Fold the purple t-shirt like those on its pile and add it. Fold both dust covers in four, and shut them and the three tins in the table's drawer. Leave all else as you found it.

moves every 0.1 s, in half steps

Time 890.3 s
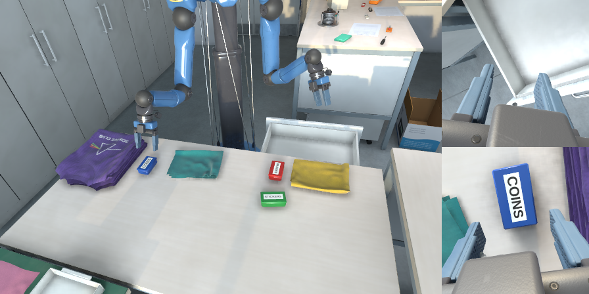C539 R396710506489594468405500532078e434685592 L609696551521587456460549577050e557691628

R497526492
R495528491498500500500
R495530491
R495532490498500502497
R495532488
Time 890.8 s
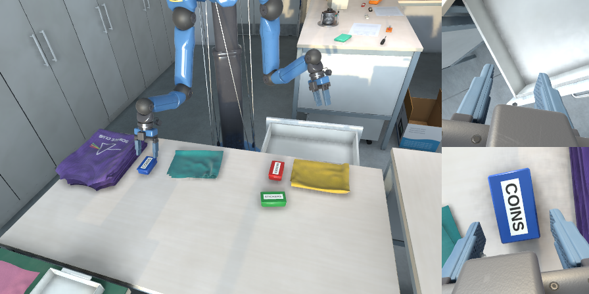C539 R395718504488593466405500532078e434686593 L609696551521587456460549577050e557691628

R497532490498500500500
R497530490498500500500
R497530490
R497526490
R497524492
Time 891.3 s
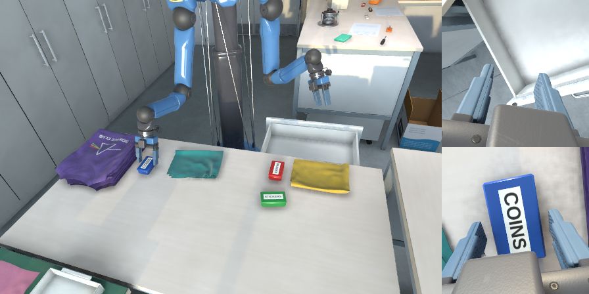C539 R394727501488593465405500532075e434685593 L609696551521587456460549577050e557691628

R497520492
R497516494
R498508496
hold
hold
R500498502500500500494
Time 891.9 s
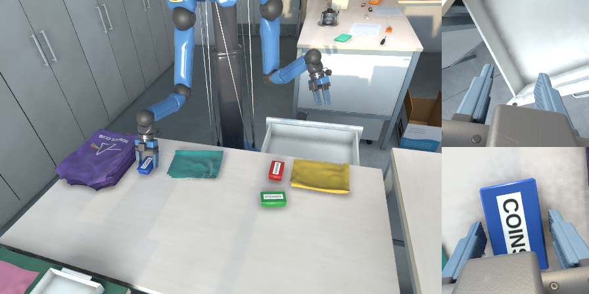C539 R394730499488593465405500532075e433685592 L609696551521587456460549577050e557691628

hold
R500500500
hold
hold
R500500500500500500494
hold
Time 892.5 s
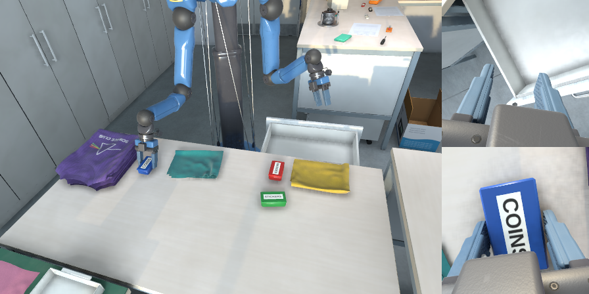C539 R394730499488593465405500532063e433685592 L609696551521587456460549577050e557691628

R500498500500500500494
hold
R500498500500500500494
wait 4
R500498502
hold
hold
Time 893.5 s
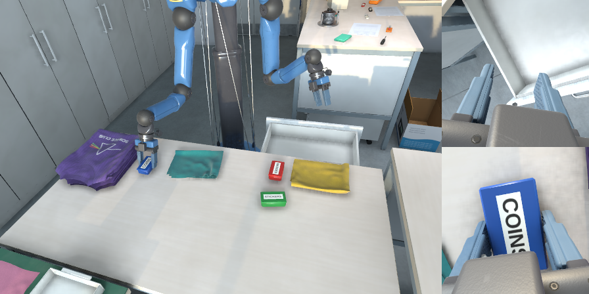C539 R394730499489593465405500532060e433685592 L609696551521587456460549577050e557691628

R502482504
R503464506
R507456507498500502494
R509456507
R511460509
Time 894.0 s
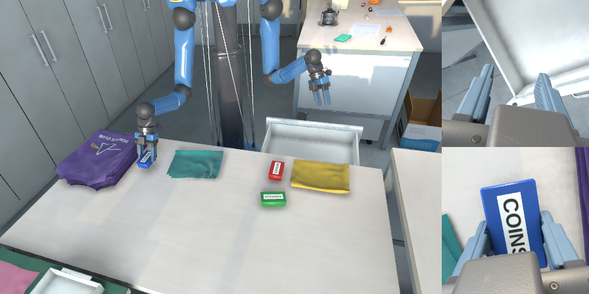C539 R395720501488593464405500532057e434685593 L609696551521587456460549577050e557691628

R515466509
R519478512
R523486512
R529490511
R535490511
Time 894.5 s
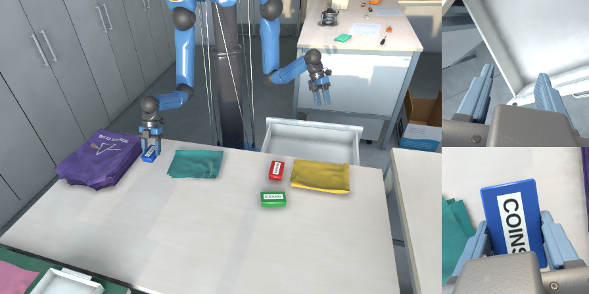C539 R402715504488593464405500532056e436686595 L609696551521587456460549577050e557691628

R543490514
R549490514
R557492515
R565492516
R571492516
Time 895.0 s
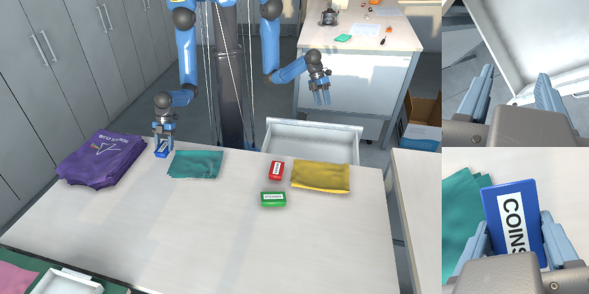C539 R417713508487593464405500532056e442688601 L609696551521587456460549577050e557691628

R575492515
R581492515
R585492516
R589496518
R591496516
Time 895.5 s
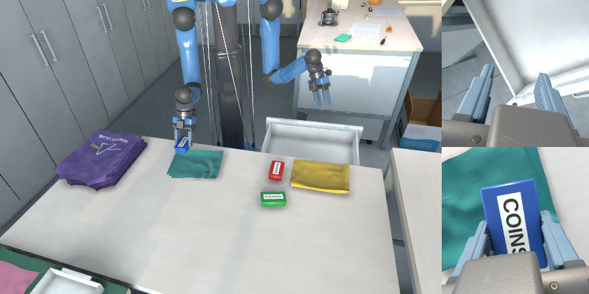C539 R441712513487593464405499532056e447690606 L609696551521587456460549577050e557691628

R591496516
R589496516
R587498516
R585498516
R583498515
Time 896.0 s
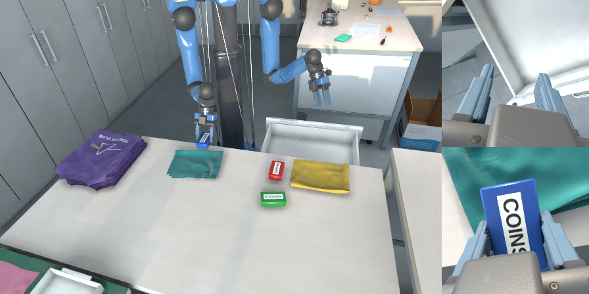C539 R463711517487592464405499532056e451690608 L609696551521587456460549577050e557691628

R579500515
R579500515
R579500515
R579502515
R581504515
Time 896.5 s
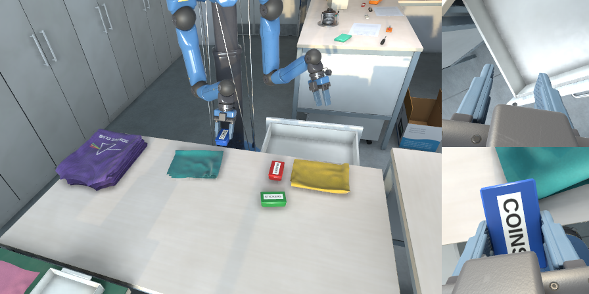C539 R488712521487593464405499532056e456689605 L609696551521587456460549577050e557691628

R579504515
R579504515
R577504515
R575506513
R571506510
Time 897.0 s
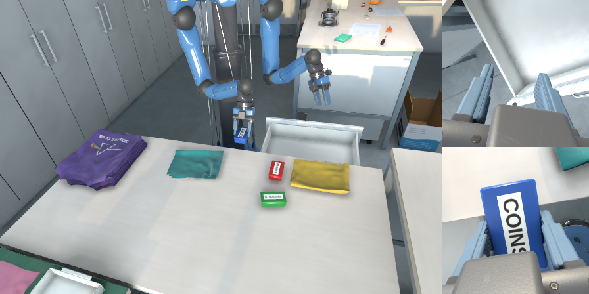C539 R509714525487593464405499532056e465687601 L609696551521587456460549577050e557691628

R569506510
R567508510
R564508508
R560508505
R558508505
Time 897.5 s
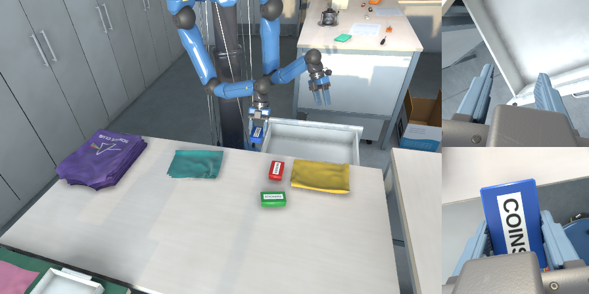C539 R527716527487593464405499532056e475683598 L609696551521587456460549577050e557691628

R554510503
R552512503
R546518500
R543522496
R541526496
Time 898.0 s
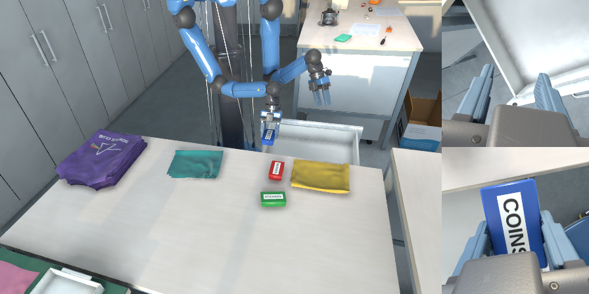C539 R541722527487593464405499532056e483679595 L609696551521587456460549577050e557691628

R539530495
R533528493
R531526493
R527524494
R522520496
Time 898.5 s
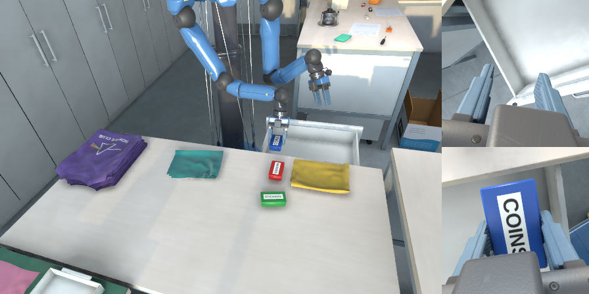C539 R549729525487593464405499532056e491674591 L609696551521587456460549577050e557691628

R514512497
hold
hold
hold
L500500500
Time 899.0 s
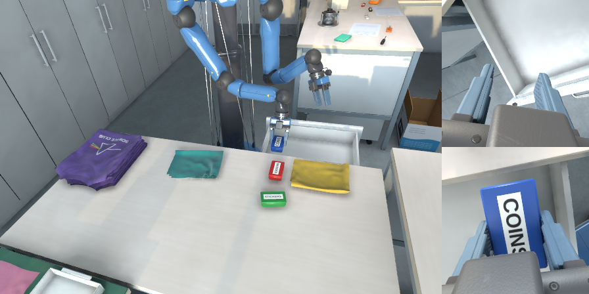C539 R551731525488593464405500532056e492673591 L609696551521587456460549577050e557691628

R500508500e498510502 L500508500e500508500
R500522500e498526502 L500522500e500524500
R500536502e498538502 L500538500e500538500
R500546500e500542500 L500548500e498542504
R500548500e500542500 L500548500e496542504
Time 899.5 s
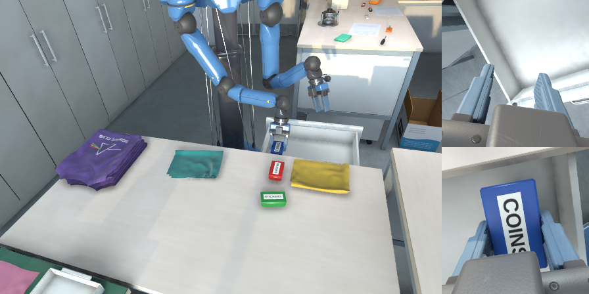C539 R551741525488593464405500532056e492680591 L609705550521587456460549577050e556698629

R500542500e500542500 L500544500e498540502
R500542502e498542502 L500542500e500540502
R500538502e498542502 L500538502e500540500
R500536500e500542500 L500536502e500540498
R500530500e500542500 L500530500e505540494
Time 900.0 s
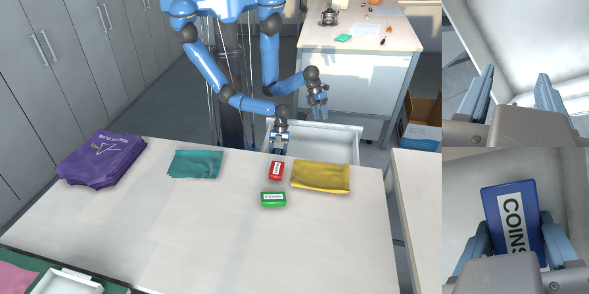C539 R551752525488593464405500532056e492692591 L609717551521587456460549577050e556710629

R500518500e498532500 L500518500e505530492
hold
hold
hold
hold
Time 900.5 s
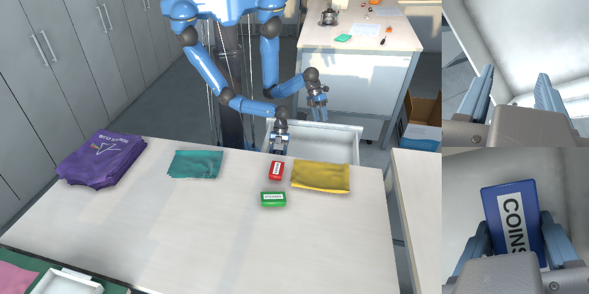C539 R551753525488593464405500532056e492695591 L609718551521587456460549577050e557713628

hold
R497506494
R495514488
R493518483
R494522481
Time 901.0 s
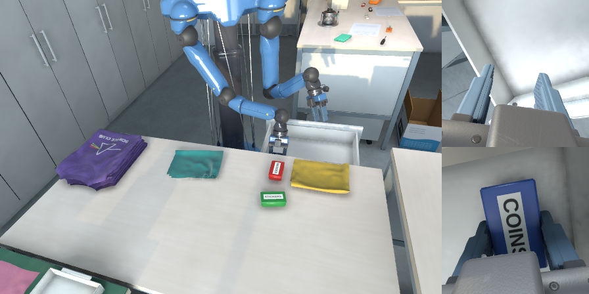C539 R550757522487593464405499532056e492695589 L609718551521587456460549577050e557713628

R494522479
R494522479
R493520483
R495516488
hold
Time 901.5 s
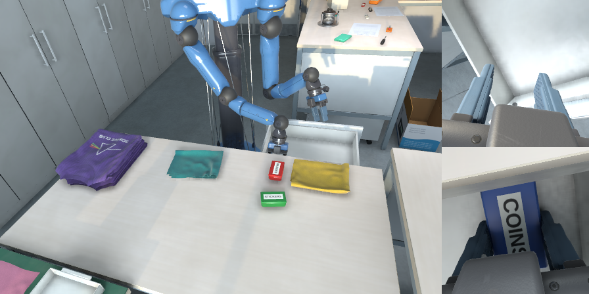C539 R548763517488593464405500532056e493692586 L609718551521587456460549577050e557713628

hold
hold
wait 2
R500500500
R500502500
R500504500
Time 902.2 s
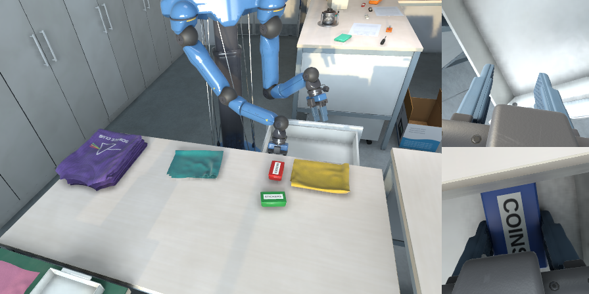C539 R548763517488593465405500532056e493692586 L609718551521587456460549577050e557713628

R500506500
R500508500
R500498500
hold
hold
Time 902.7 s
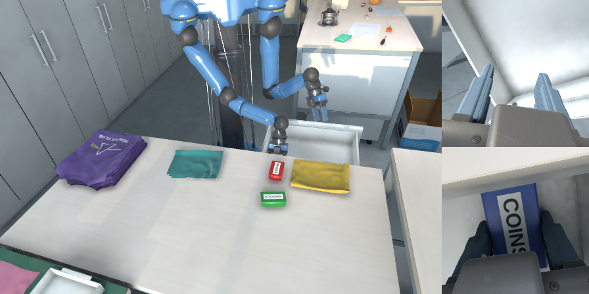C539 R548763517488593464405500532056e493692586 L609718551521587456460549577050e557713628

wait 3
R500502500
R500504502
hold
hold
R500498500
hold
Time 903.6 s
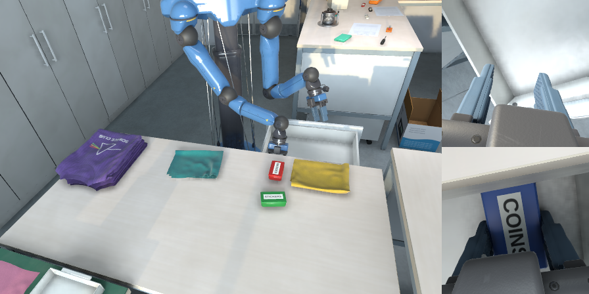C539 R548763517487593464405499532056e494692586 L609718551521587456460549577050e557713628

hold
hold
R500500500500500500517
hold
hold
hold
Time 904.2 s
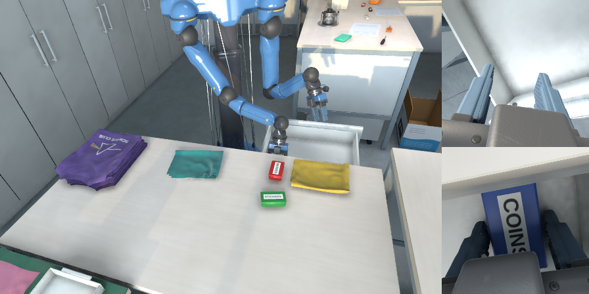C539 R548763517487593464405500532066e494692585 L609718551521587456460549577050e557713628

hold
hold
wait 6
R500498500 L500496500
R500490500e498490502 L500488500e500488500
R500474500e498476502 L500474500e500474502
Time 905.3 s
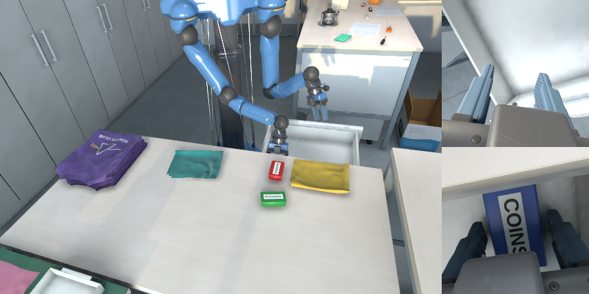C539 R548761517488593464405500532073e494691586 L609716550521587456460549577050e557713628

R500460500e498466502 L500462500e500464500
R498452500e496464502 L500452502e505460494
R498452500e496464502 L500452502e504460496
R500458500e498462502 L500458500e502460498
R500462500e500462500 L500462498e500460500
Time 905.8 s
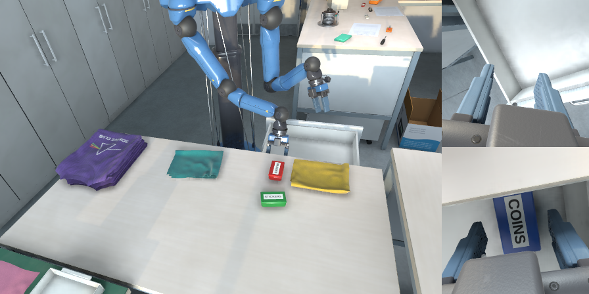C539 R548749517488593464405500532073e493681586 L609704551521587456460549577050e558702627

R500462500e500462500 L500462500e500460500
R500462500e498462500 L500462500e500462502
R500464500e500462500 L500464500e498462502
R500464500e500462500 L500464500e498462502
R500462500e498462500 L500462500e500462502
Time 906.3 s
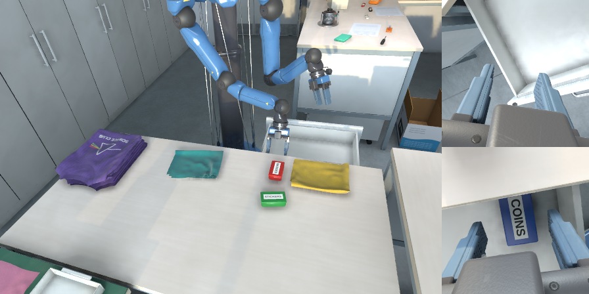C539 R548739517488593464405500532073e493670586 L609694551521587456460549577050e558691627

R500462500e498462500 L500462500e500460502
R500470500e500460500 L498468500e495460506
R500484500e502470498 L498482500e493470507
hold
L500500502
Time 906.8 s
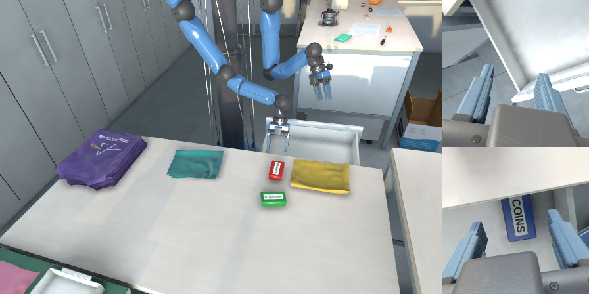C539 R548733517488593464405500532073e494662585 L609688550521587456460549577050e557683628

hold
hold
L500498500
R498492504500498498500 L498498500
R491482507500494498500 L494500497500502500500
R485474511500494500500 L488500495502504500500
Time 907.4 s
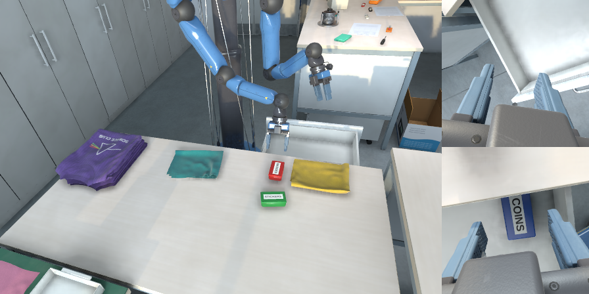C539 R547732517489593464405500530073e491664587 L609688550521587456460549578050e557684628

R483468511500494500500 L486498495502504500500
R481466510502492500497 L484498495500504500500
R477466512502490500500 L483500492500504500500
R475468512502490500500 L479502492502506500500
R473470510502490500500 L475502492502506500500
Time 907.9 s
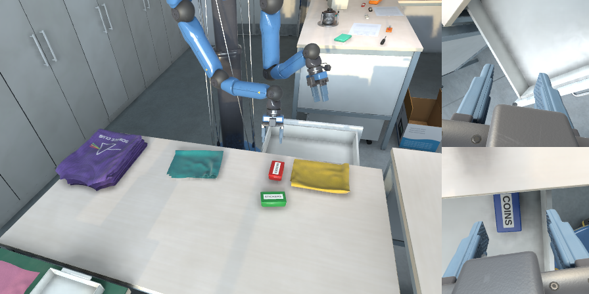C539 R542723521492593465402500522070e484670592 L604689548519588456464548580050e556684628

R469474507502488502500 L471502489502506500500
R463480505504482504500 L469502487502506500500
R457484504503478506497 L467502487502506500500
R453486504503478508500 L463502487502506500500
R449486504505478509500 L459502486502508500500
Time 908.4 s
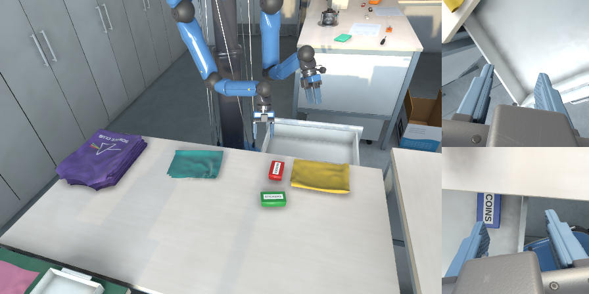C539 R531717522494594466400496505067e476675595 L595689545517589457468546583050e556684628

R446484503505476509500 L455504484502508500500
R442486501505474510500 L451504482504510500500
R436488502505474510500 L444506479504512502500
R434488502505474510496 L436508476504512502500
R432488502505474510500 L430510474504512500500
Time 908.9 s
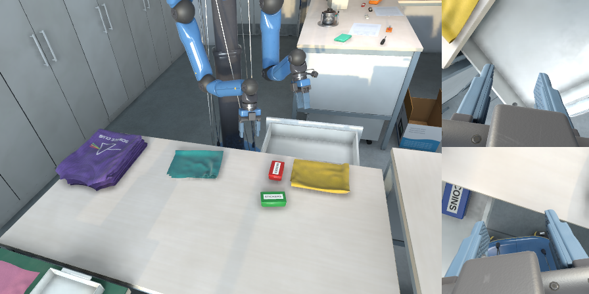C539 R514713523494595470403487479067e467679599 L580691539512590459476543587050e555683627

R430490502505474510495 L424510473504512500500
R428492500505472510500 L420510471504512502500
R428494500507472511500 L416512470506512503500
R430494502507472511500 L412514470506512503500
R432496502505472510497 L410516470504512502500
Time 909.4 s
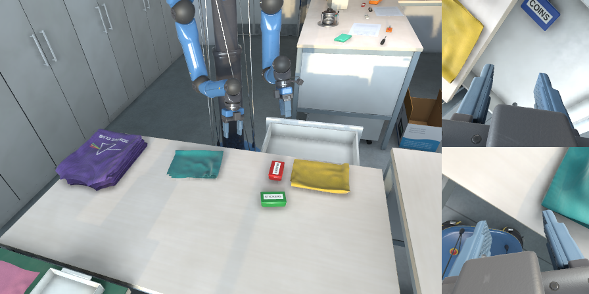C539 R494711523493596473414481453062e458681603 L557695531507592462486539591050e554683621

R434498502503474510500 L412516472504512500500
R436500502503474508500 L412514474504514500500
R440500503503474506500 L414516478504514502500
R442500503504476504497 L417516481504512502500
R442500501504476504500 L419516481506510503500
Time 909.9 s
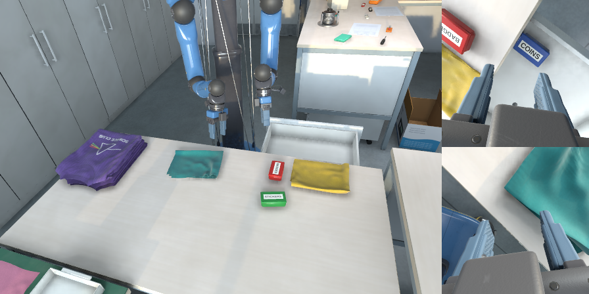C539 R477711524493597475430478433056e452682608 L533700524502594465497535594050e550682613

R442502501503476506500 L423518483506510501500
R444504501503478506500 L425518485506512501500
R446504503504478504500 L425518487506512501500
R447504503504478504500 L429520488504510500500
R448504501504480504497 L431520488504510500500
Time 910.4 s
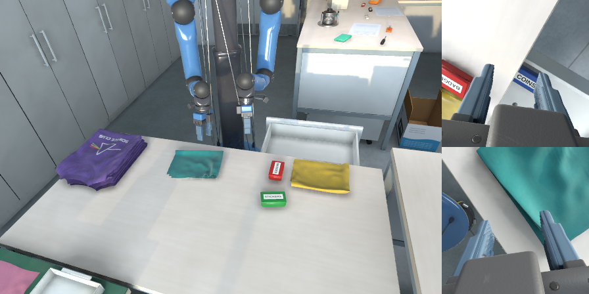C539 R461712524495597477448478418056e449683611 L512705520499596471507529595050e543679605

R452504502504480504500 L433520488506510501500
R454506502504480504496 L435520490506508501500
R456506502502482504500 L438520492504508500500
R458506502502484504500 L442518493504508500500
R462506503502484504500 L444518493504508500500
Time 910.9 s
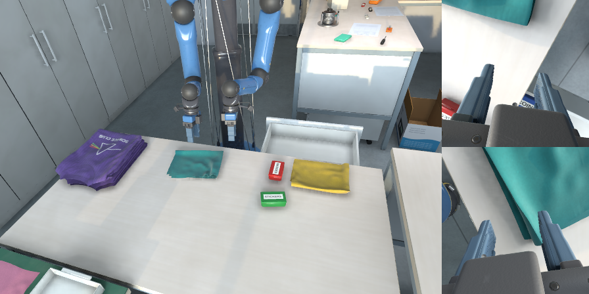C539 R448714525495598479464478409052e447683612 L494711517497597476515524596050e535675598

R466506503502484502500 L448518493504508500500
R468508503504486502500 L454516496504506500500
R470506501502488504497 L456514496502506500500
R474504500502490504500 L462512497502506500500
R482504502502492502500 L474508498
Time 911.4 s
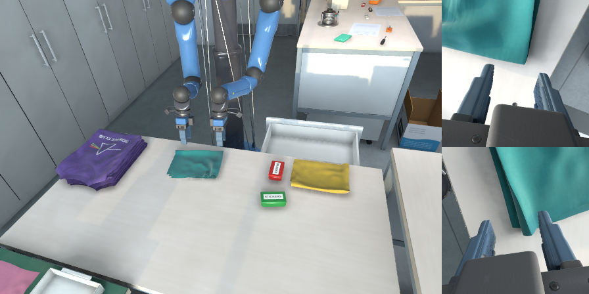C539 R439716525495598480477480405052e447683612 L481716516496598479521521595050e528671593

R492502501 L488504499
hold
hold
hold
hold
